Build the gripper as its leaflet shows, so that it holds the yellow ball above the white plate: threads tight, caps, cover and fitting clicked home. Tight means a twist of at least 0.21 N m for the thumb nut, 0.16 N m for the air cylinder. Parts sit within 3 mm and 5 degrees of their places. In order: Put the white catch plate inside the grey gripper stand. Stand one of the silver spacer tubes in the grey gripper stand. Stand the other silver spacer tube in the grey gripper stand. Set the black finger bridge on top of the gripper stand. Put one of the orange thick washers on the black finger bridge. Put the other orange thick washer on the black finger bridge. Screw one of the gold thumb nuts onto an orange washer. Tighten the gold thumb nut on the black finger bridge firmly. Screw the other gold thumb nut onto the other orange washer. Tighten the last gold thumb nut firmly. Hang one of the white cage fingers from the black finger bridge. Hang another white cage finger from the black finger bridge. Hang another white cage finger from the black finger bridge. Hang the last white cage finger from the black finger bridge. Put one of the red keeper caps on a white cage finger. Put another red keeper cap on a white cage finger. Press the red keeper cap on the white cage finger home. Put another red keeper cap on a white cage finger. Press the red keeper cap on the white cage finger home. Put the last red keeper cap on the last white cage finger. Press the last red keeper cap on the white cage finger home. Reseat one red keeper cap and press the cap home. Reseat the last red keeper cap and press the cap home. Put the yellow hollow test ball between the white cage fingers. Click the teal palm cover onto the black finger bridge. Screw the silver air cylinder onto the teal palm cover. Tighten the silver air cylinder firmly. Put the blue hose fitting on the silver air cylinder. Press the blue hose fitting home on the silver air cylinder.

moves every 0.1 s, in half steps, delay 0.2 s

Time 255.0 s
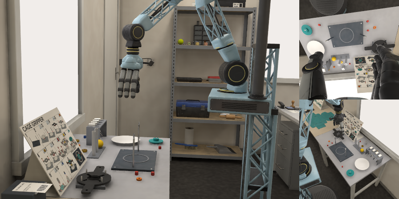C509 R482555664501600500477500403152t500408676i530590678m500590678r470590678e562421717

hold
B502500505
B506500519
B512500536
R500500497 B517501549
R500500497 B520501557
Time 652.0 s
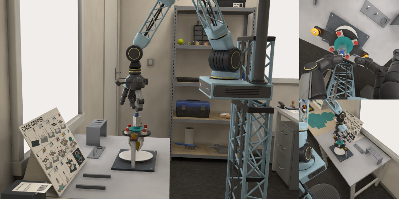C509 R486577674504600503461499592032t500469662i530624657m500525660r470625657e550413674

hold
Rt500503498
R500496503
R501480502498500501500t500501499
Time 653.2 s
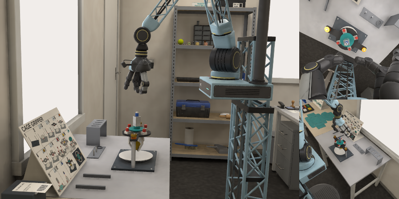C509 R491557673499600499461500592028t500473658i530624657m500525660r470625657e568401685

hold
hold
hold
hold
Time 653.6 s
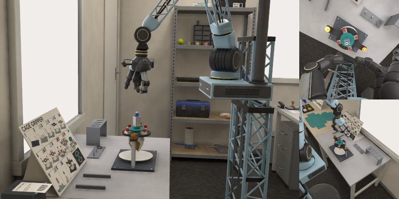C509 R491557673499600499461500592028t500473658i530624657m500525660r470625657e568401685

hold
hold
hold
hold
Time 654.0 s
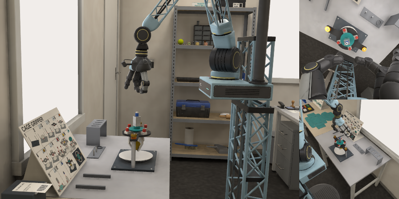C509 R491557673499600499461500592028t500473658i530624657m500525660r470625657e568401685

hold
hold
hold
hold
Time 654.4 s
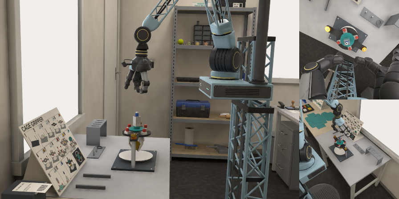C509 R491557673499600499461500592028t500473658i530624657m500525660r470625657e568401685

done
